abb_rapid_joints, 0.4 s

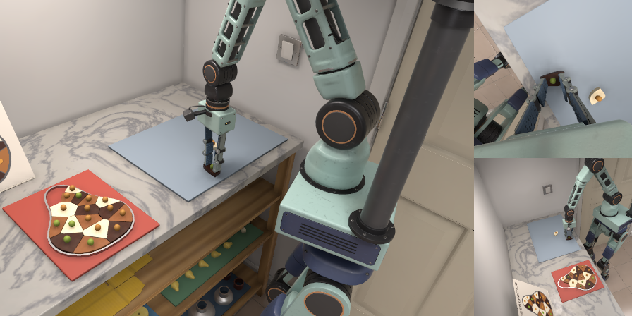R joints 9 28 -6 131 8 20 -87, 374 -89 44, 0 0 -100, 91 -42 0, 31. Torso joints 425. Base. Camera -31 780 719, 29 -77 -56, -90 -42 10
MoveAbsJ [9.2,28.3,-5.8,131.4,8.0,20.5,-87.1], vmax, fine, tool0;
g_MoveTo 30.5;
Set_torso [424.6];
Set_base [0.0,0.0,0.0];

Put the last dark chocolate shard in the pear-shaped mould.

MoveAbsJ [9.4,28.8,-5.6,131.3,8.1,20.0,-87.2], vmax, fine, tool0;
g_MoveTo 0.0;
Set_base [-0.1,0.0,0.0];
